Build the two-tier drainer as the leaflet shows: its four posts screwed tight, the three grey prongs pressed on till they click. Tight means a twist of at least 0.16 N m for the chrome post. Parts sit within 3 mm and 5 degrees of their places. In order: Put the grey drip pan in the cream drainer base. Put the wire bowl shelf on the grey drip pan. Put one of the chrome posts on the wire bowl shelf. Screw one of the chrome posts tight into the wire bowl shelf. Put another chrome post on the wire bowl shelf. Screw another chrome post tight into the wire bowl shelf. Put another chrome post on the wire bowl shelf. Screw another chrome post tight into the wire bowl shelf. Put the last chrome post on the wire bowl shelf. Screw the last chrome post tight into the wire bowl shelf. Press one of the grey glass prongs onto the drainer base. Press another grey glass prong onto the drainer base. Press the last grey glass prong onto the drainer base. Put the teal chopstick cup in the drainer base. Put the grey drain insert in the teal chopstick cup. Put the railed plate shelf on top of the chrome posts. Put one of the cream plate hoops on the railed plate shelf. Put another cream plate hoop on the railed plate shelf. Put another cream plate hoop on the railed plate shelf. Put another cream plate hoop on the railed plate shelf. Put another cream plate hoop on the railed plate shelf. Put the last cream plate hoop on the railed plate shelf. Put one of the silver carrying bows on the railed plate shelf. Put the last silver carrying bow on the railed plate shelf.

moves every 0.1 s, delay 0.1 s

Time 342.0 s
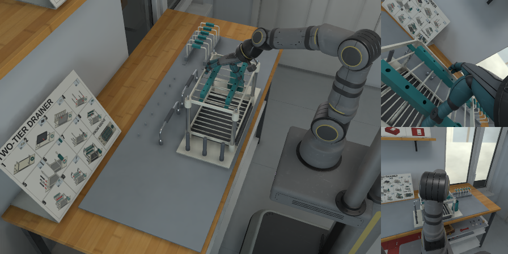C548 R529729516494600500407494535081t513473593i518604595m504605596e609657458

R500466501t500501501
R500469501
R500479500
hold
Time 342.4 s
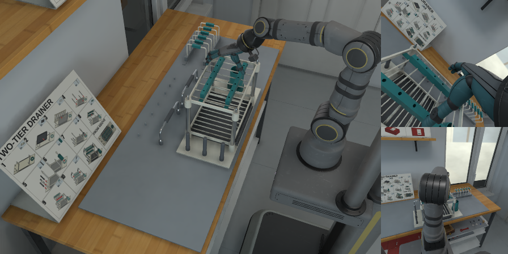C548 R529719516494600500407495535081t512474594i518604595m504605596e611657457

hold
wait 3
Rt500501500i500499501m500499500
Rt500503503i500496504m500497502
Rt500508506i501491507m501493505
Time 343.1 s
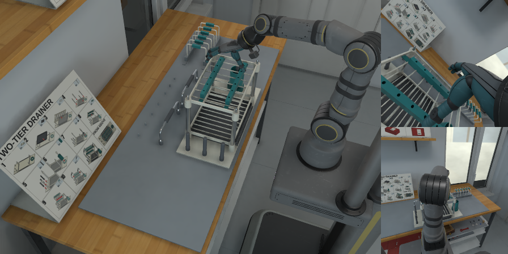C548 R529717516494600500407495535081t512474594i518604595m504605596e612657456

Rt499512508i502488508m501489508
Rt502511506i502490506m501488507
Rt501508503i501493503
hold
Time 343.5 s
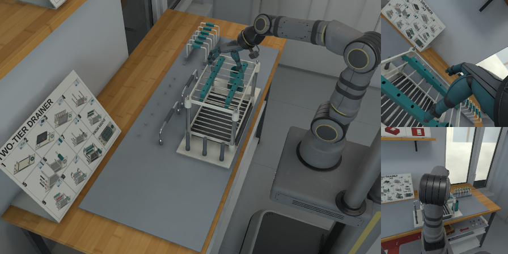C548 R529717516494600500407495535081t512485602i520593603m505594604e612657456

hold
hold
B500498500
B500493500
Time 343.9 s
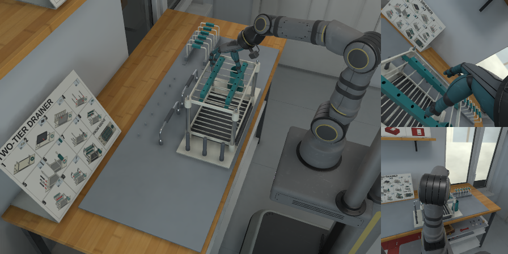C548 R529717516494600500407495535081t513490603i520587605m505590605e612657456

B500484500
R500500503 B500475500
B500466500
B500458500
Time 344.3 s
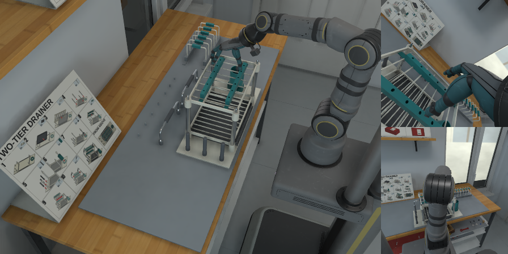C548 R531717521494600500407495535081t513490603i520586605m505590605e614657461

B500451500
B500444500
B500439500
B500434500
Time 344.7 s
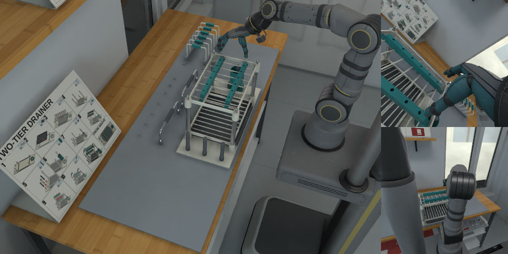C548 R538717539494600500407495535081t513490603i520586605m505590605e621657479

B500430500
B500426500
B500425500
B500425500
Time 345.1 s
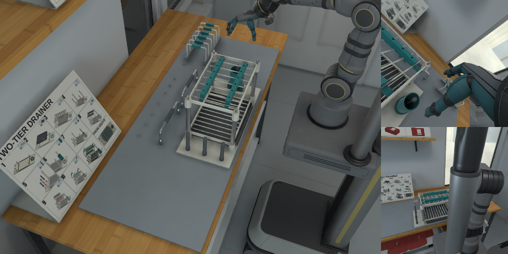C548 R548717566494600500407495535081t513490603i520586605m505590605e631657506

B500425499
B500426499
B500429500
B500433500
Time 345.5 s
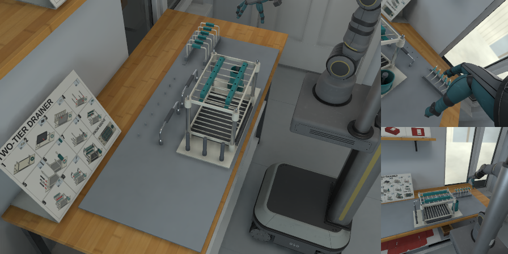C548 R559717595494600500407495535081t513490603i520586605m505590605e642657534

B500438500
B500443500
B500450500
B500457500
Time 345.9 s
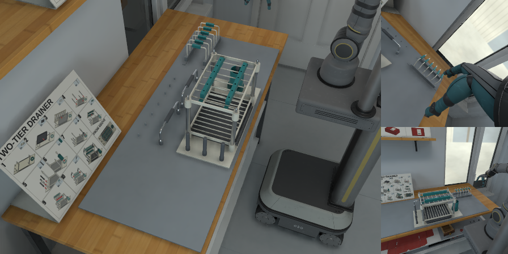C548 R568717616494600500407495535081t513490603i520586605m505590605e651657559

B500465500
B500473500
B500482500
B500491500
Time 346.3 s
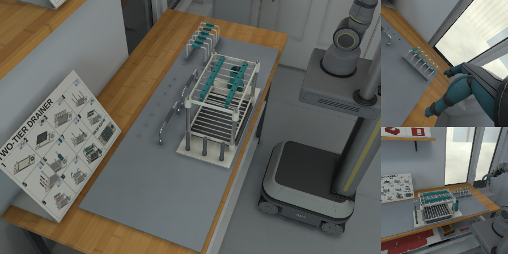C548 R574717633494600500407495535081t513490603i520586605m505590605e657657573

hold
hold
hold
hold
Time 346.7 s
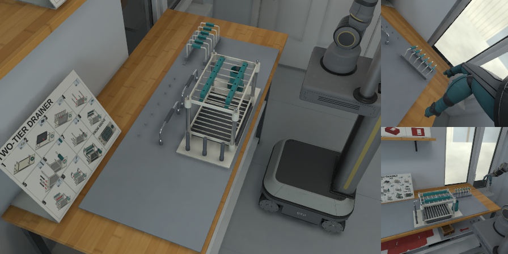C548 R575717635494600500407495535081t513490603i520586605m505590605e658657575

hold
R494503502502495500500t500505501i500499500m500498500
R487507504503490501500t500513501i500494500m500492500
R480511506505484502500t499517501i500490500m500488500
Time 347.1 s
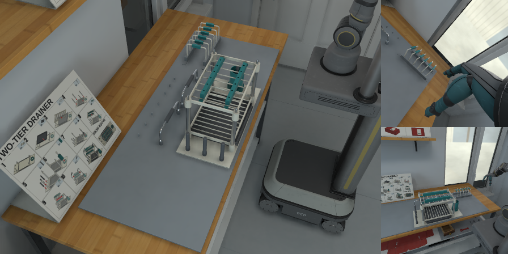C548 R575717635494600500407495535081t513490603i520586605m505590605e658657575

R474515507507479502500t499514500m500488500
R472516508508477503500t500512500i500491499m500488500
R470517508508476503500t500511500i500490499m500488500
R470517509508476503500t500511500i500489500m500488500
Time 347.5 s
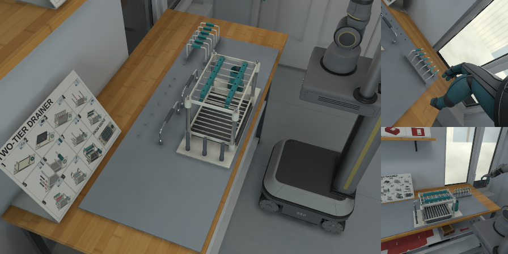C548 R568721637492600505402491516054t513509604i520574605m505575605e651657579

R470517509508475503500t500509500i500488500m500488500
R471517509509475503500t500502500i500494500m500494500
R471517509509475503500t500503500
R471518508508475503500t500499500i500498500m500498500
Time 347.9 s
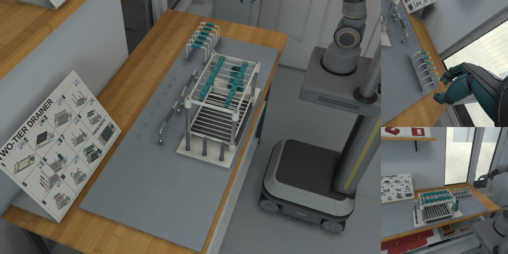C548 R559726639488599510401489490030t513519604i520561605m505561605e640659585

R471518508508475503500t500503500i500496500m500495500
R471518508508475503500i500499500m500498500
R471517509508475504500t501509498i500496499m500496498
R471517509508475504500t500499500i501500500m501500500
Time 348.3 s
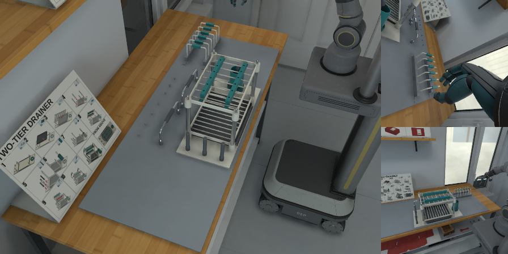C548 R550731642482597515408488463025t513521604i520558605m505558605e630663591

R471517509508475503500t500503500i500498500m500497500
R471517509508476503500t500498501i500500501m500500501
R471517509509476503500t500503500i500499500m500499500
R471517509508476503500t500499500
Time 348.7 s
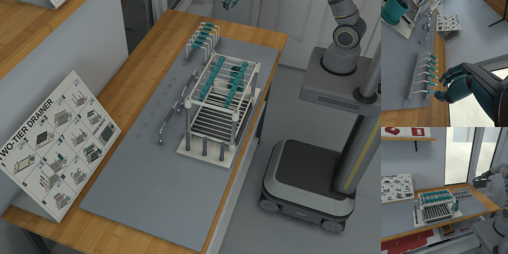C548 R541736645474595517421489440020t513524604i520557605m505556605e621670599

R471517509508475503500
R471517509508475503500
R472517509508476503500
R473518508508477503500
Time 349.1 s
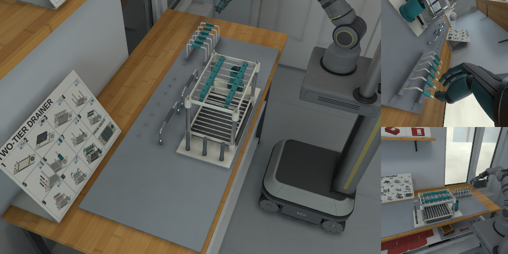C548 R533741647468593517437493423020t513523604i520556605m505556605e613681606

R477519507507480503500
R482521505505485502500
R488523504504489502500
R493523502
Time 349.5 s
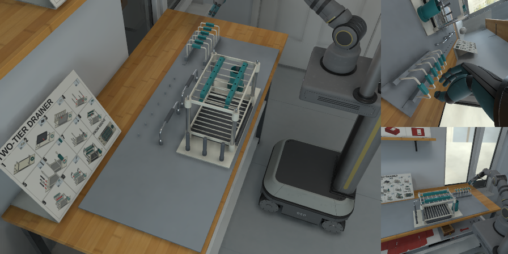C548 R525746649462591516457498410021t513523604i520556605m505556605e607696613

R496521501
R498515501
hold
hold
